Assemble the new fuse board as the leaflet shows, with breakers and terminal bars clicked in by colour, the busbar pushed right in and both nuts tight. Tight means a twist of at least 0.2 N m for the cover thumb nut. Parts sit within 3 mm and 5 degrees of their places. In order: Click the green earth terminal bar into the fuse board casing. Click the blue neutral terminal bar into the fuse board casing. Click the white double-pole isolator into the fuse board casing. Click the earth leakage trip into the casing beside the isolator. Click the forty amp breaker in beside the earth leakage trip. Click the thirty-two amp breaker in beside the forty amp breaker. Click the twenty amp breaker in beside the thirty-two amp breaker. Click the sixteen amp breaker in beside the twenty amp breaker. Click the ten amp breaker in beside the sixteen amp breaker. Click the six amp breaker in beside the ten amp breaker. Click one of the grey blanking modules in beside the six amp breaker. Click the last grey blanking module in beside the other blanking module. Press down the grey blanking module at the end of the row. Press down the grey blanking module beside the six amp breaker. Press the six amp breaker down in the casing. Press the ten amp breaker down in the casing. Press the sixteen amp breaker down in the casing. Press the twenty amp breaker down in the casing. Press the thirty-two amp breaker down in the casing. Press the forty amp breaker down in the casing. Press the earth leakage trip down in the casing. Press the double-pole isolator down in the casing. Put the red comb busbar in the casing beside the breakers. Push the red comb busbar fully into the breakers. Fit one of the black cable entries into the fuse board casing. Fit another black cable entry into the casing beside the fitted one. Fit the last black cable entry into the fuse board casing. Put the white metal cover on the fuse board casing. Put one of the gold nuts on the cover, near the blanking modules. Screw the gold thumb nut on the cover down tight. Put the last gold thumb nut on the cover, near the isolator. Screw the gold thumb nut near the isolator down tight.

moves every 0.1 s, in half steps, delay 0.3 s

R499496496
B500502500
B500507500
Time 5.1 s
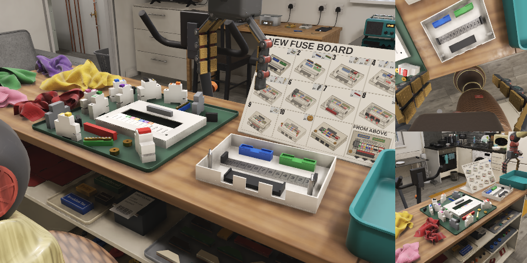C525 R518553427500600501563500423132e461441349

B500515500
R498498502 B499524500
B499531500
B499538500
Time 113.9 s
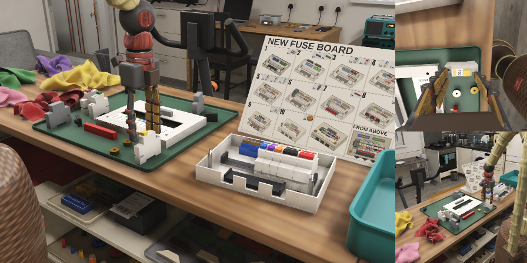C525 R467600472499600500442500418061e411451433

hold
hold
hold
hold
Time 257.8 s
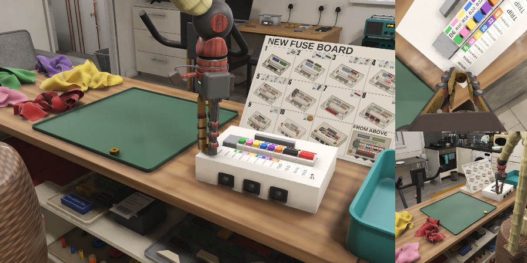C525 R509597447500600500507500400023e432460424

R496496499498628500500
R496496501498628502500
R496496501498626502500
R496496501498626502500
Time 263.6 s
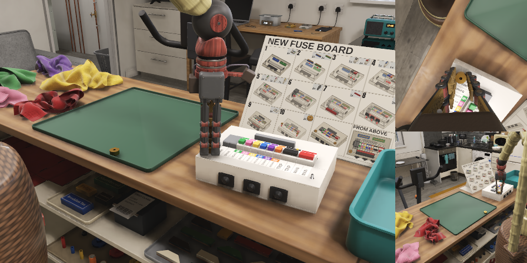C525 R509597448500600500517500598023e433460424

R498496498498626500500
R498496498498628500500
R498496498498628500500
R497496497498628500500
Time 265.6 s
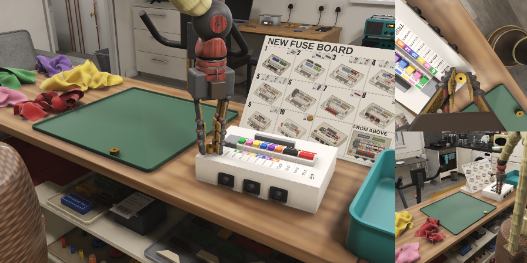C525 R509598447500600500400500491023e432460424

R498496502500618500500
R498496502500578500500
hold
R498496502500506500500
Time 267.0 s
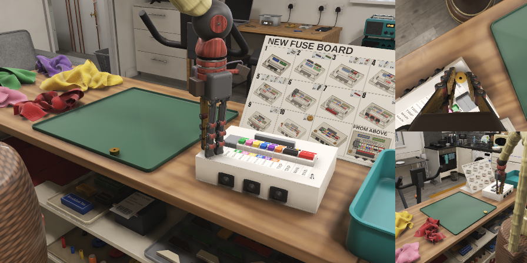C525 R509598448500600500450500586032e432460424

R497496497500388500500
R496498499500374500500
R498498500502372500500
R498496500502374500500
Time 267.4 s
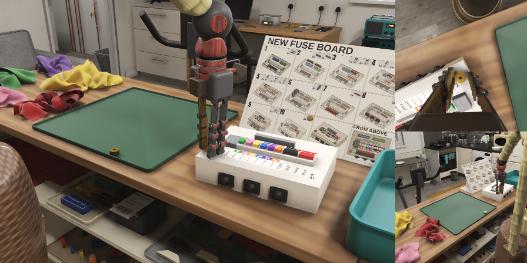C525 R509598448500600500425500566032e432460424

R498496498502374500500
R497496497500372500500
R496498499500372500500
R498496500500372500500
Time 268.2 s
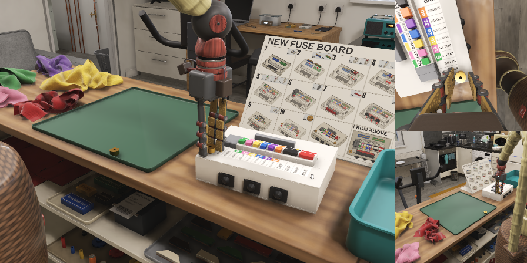C525 R509598447500600500452500412032e432460424

R498496500500372500500
R500496500500374500500
R500496500502374500500
R498498502502372500500
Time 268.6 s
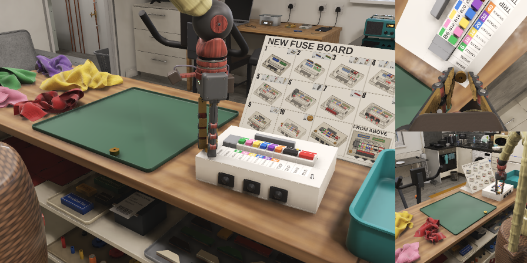C525 R509598447500600500539500408032e433460424

R498496502502372500500
R498496502500372498500
R498496500500374498500
R496496501502374500500
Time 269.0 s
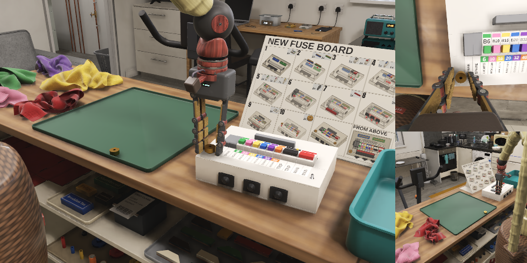C525 R509598447499600500596501472032e433460424

R496496501502374500500
R498496500502372500500
R498498500500398500480
R498498500500446500500
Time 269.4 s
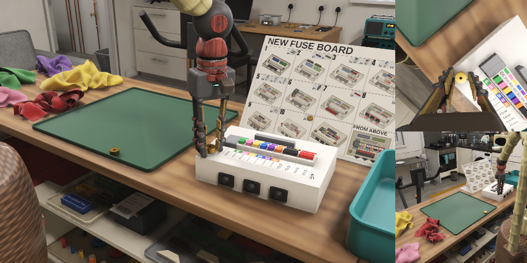C525 R509598448500600500582500557032e433460424

hold
hold
R496496499
hold
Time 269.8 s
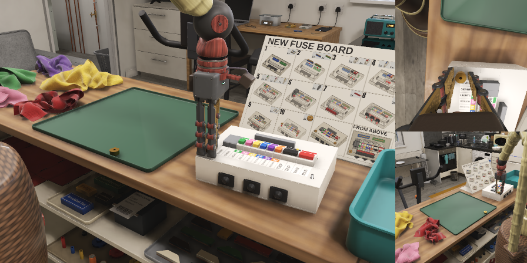C525 R509598448500600500538500593032e433460424

hold
hold
hold
hold
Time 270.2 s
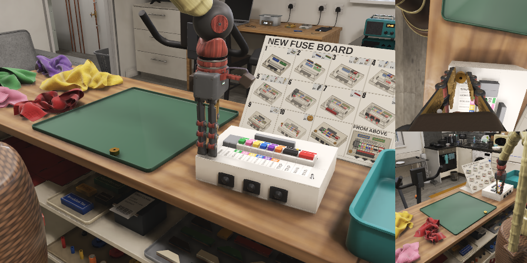C525 R509598448500600500538500593023e433460424

R496496499500526500500
R498496500498574500500
R498496500498612500500
R498496500498626500500
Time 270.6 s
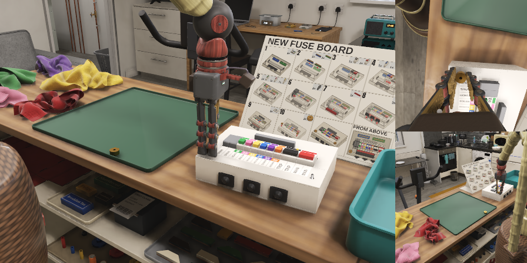C525 R509598448500600500543500590023e433460424

R498496500498626500500
R496496499498626500500
R496496499498628500500
R496496499498628500500
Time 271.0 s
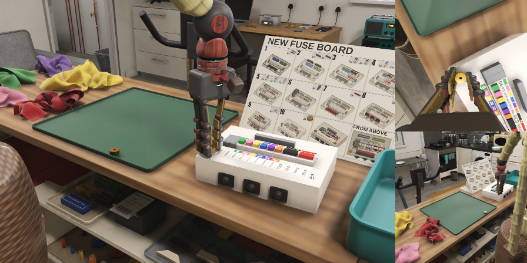C525 R509598448500600501592500540023e433460424

R496496499498628500500
R496496499500628500500
R496496499500628500500
R496496499498626500500
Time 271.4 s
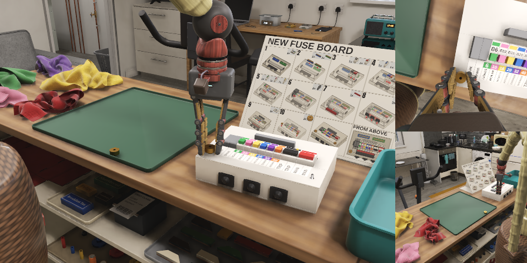C525 R509598447500600500589500454023e433460424

R496496499498626500500
R496496499498628500500
R496496501498628500500
R496496501498628500500
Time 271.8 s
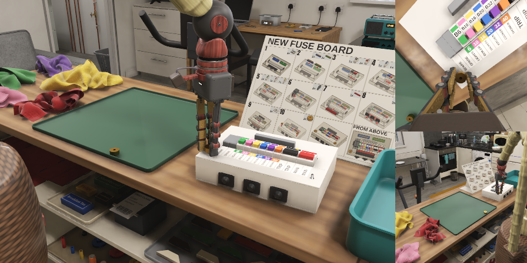C525 R509598447500600500520500402023e433460424

R496496501498628500500
R496496501498628500500
R496496501498626500500
R496496501498626500500
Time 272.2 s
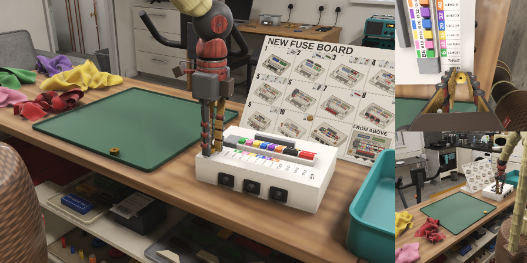C525 R509598447500600500436500424023e432460424

R496496501500628500500
R496496501500628500500
R498496502498628500500
R498496502498628500500
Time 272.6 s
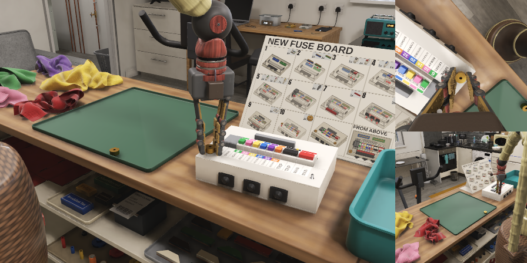C525 R509598447500600500400500502023e432460424

R498496502500600500500
R496496501500552500500
R496496499500516500500
hold
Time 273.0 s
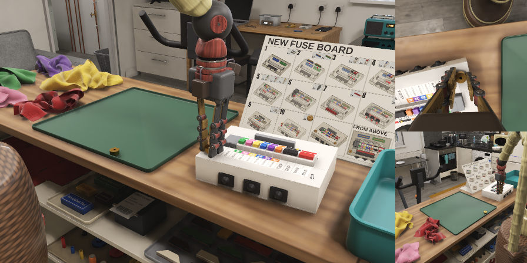C525 R509598448500600500438500579023e433460424

hold
R496496499500500500510
R496496501500500500509
hold
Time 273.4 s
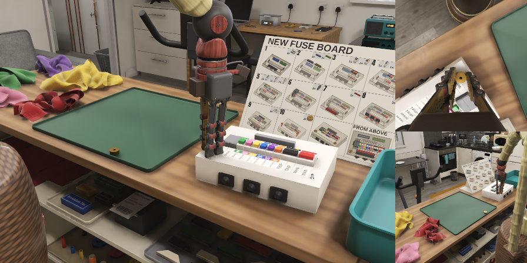C525 R509598448500600500450500586023e433460424

hold
R498496500
hold
R498496500500490500500
R498496500500450500500
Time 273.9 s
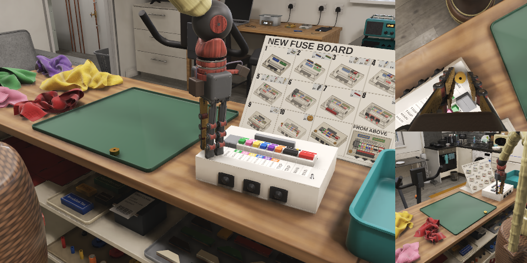C525 R509598448500600500450500586032e433460424

R498496500500404500500
R498498500502378500500
R496498499502374500500
R497496497502374500500
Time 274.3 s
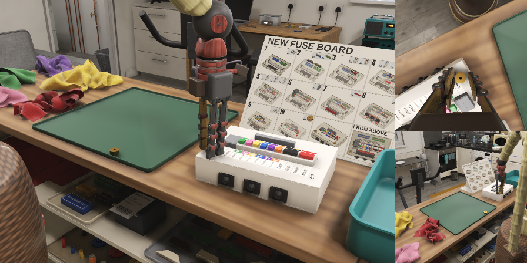C525 R509598448500600500432500573032e433460425

R496496499500372500500
R498496500502372500500
R498498500502372500500
R498498498502374500500
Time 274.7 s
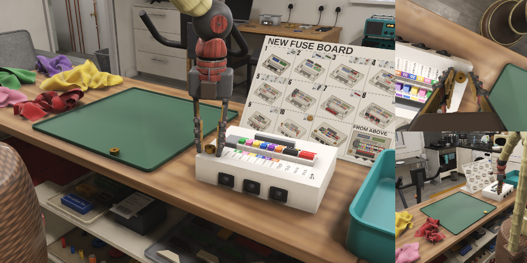C525 R509598447500600500400500494032e433460424

R498496498500374500500
R498496500500372500500
R498496500502372500500
R498498500502372500500
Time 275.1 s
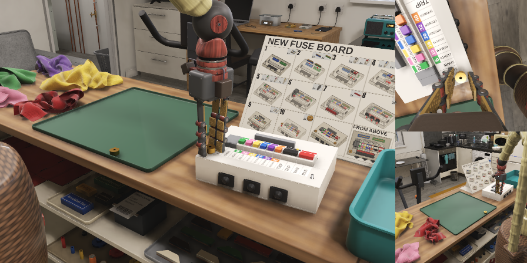C525 R509598447500600500442500418032e433460424

R498498500502374500500
R498496502500374500500
R500496502500372500500
R500496502502372500500
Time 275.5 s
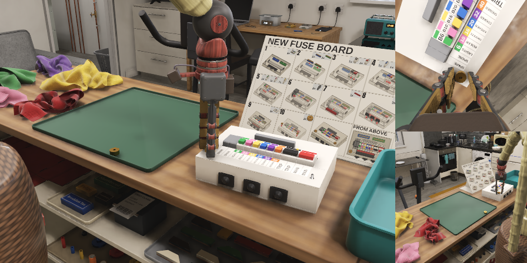C525 R509598447500600500528500404032e433460424

R498498500502372500500
R498496500502374498500
R498496500502374498500
R498496502500372500500
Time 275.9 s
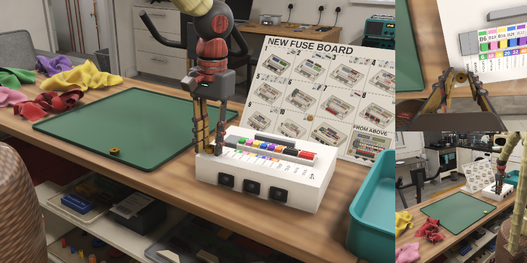C525 R509598447499600500596501472032e433460424

R496498501500372500500
R496498501500372500500
R496496499502382500480
R496496499502422500500
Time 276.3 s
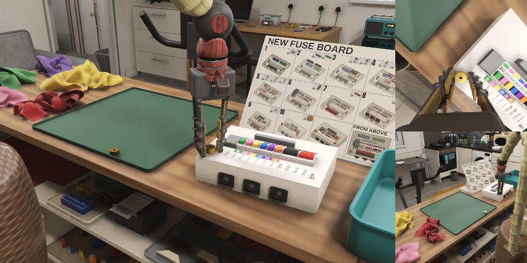C525 R509598448500600500588500548032e433460425

R498496500
hold
hold
hold
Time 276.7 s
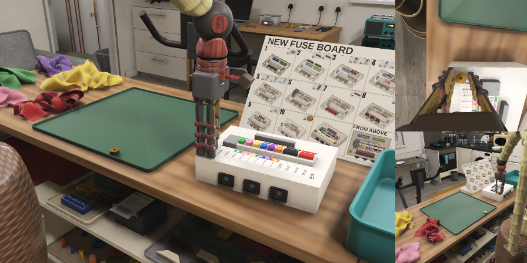C525 R509598448500600500538500592032e433460424

hold
hold
hold
hold
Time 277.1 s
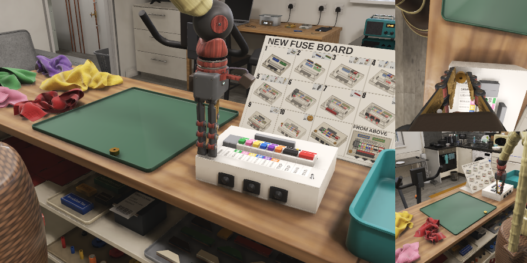C525 R509598448500600500538500592024e433460424

R498496502500508500500
R498496500498548500500
R498496500498594500500
R498496500498620500500
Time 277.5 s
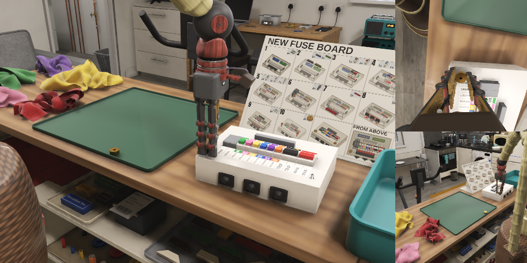C525 R509598448500600500539500592023e433460424

R498496500498624500500
R498496500498626500500
R498496500498626500500
R496496499498626500500
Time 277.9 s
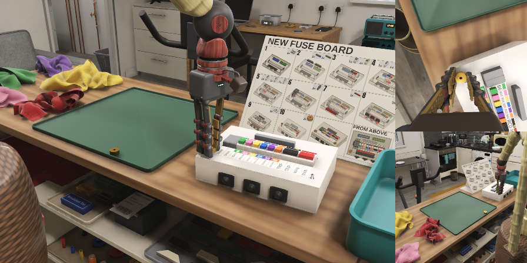C525 R509598447500600500591500541023e433460424

R496496499498626500500
R496496499498626500500
R496496499498626500500
R496496499498626500500
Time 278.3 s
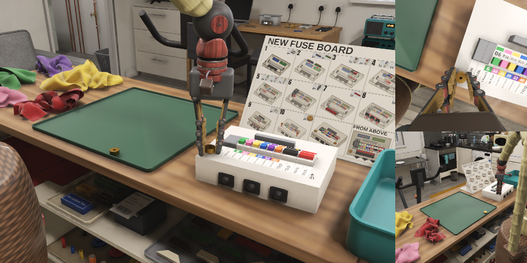C525 R509598447500600500594500466023e433460424

R496496499498626500500
R496496499498626500500
R496496499498626500500
R496496499498626500500
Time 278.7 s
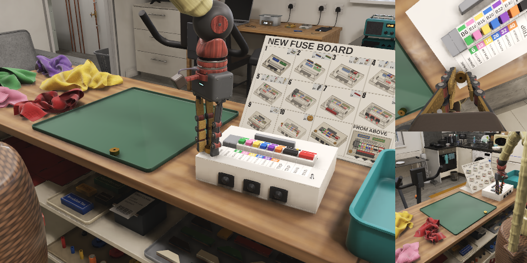C525 R509598447500600500522500403023e433460424

R496496499498622500500
R498496498498596500500
R497496497500564500500
R497496497500546500500
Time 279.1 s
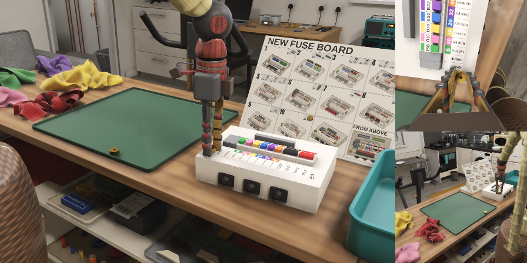C525 R509598448500600500450500414023e433460424

R496496499500542500500
R496496501498542502500
R496496501500542502500
R496496499500540500500
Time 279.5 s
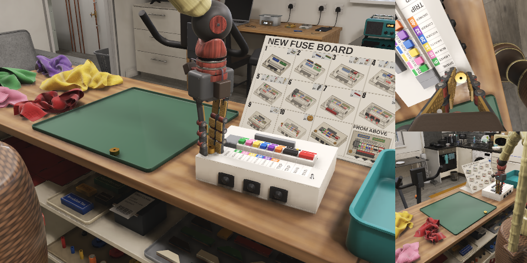C525 R509598447500600500415501447023e432460424

R496496499500540500500
R496496499500540500500
R496496499500538502500
R497496497500536502500
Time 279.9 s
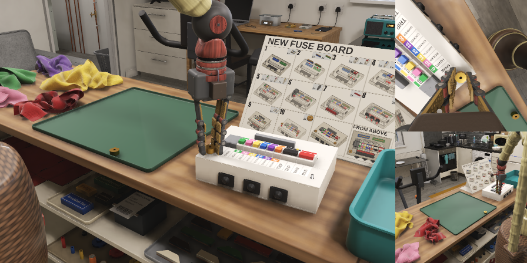C525 R509598448501600500404501472023e432460424

R495496497500534502500
R495496497498532500500
R495496497498526500500
R495496497500518500500
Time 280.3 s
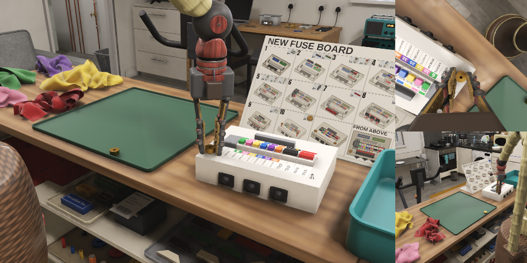C525 R509598448500600501400500493023e432460424

R495496497500514500500
R495496497500510502500
hold
hold
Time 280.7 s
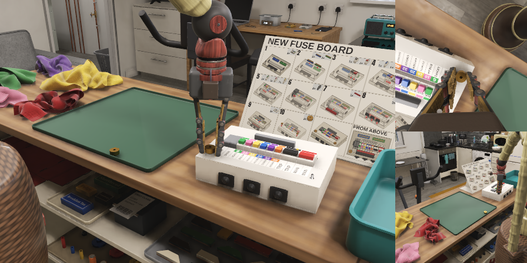C525 R509598448501600501400501509023e432460424

R495496497498502502513
hold
hold
hold
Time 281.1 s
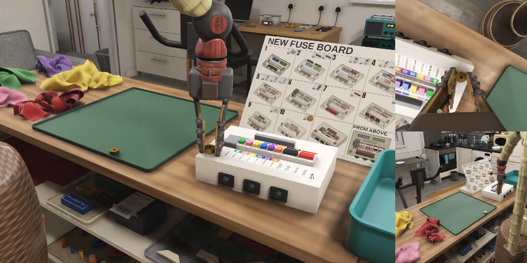C525 R509598448500600501401500511023e432460424

R498496500500500500500
hold
R498492502500498500500
R491464504500492500500
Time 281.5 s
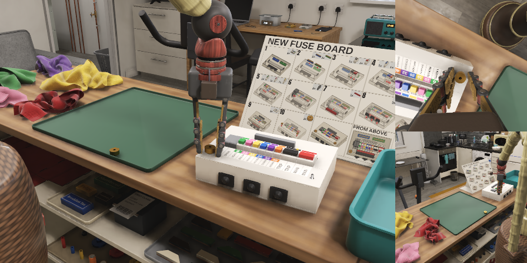C525 R509598447500600500401500512037e432460424

R480434508500482500506
R453424520500450500500
R425436533500420500500
R409466541500402500500
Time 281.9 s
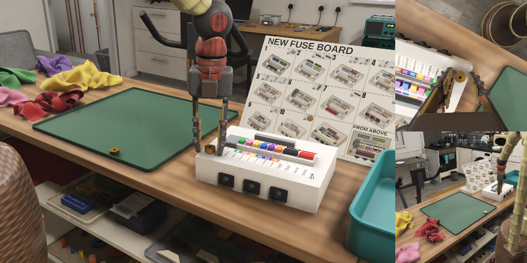C525 R508594448500600500400500508036e429457424

R407492543502398502500
R407512541502396502500
R411516542502396502500
R407516541500396502500
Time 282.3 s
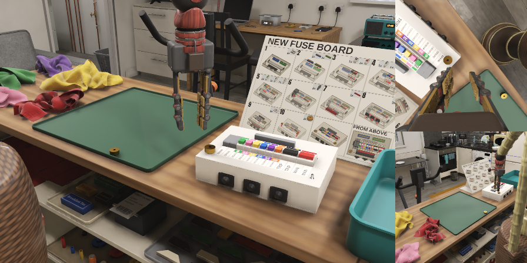C525 R493584454501600500411501455043e415450424

R407516541502398502500
R407516539502398502500
R407520539502396502500
R409528541502396502500
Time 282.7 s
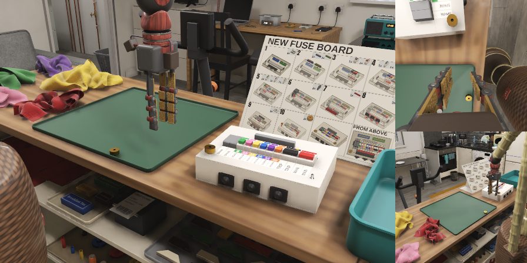C525 R472588464501600500472500404042e405448425

R412538538502400502500
R430552530502422502500
R453558518502446502500
R476544507502472502500
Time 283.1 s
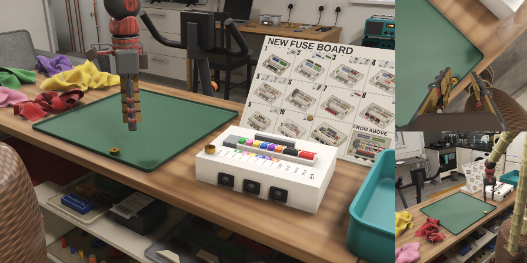C525 R454594472500600499542499409042e399448428

hold
R498498498
hold
hold
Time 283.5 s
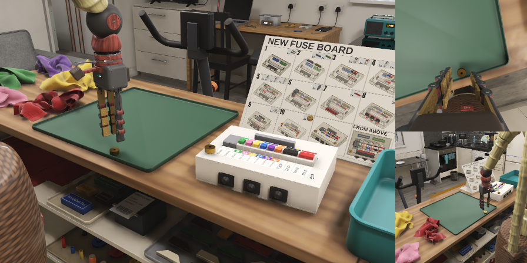C525 R448603475500600499564499423042e401450432

hold
hold
R503498497
hold
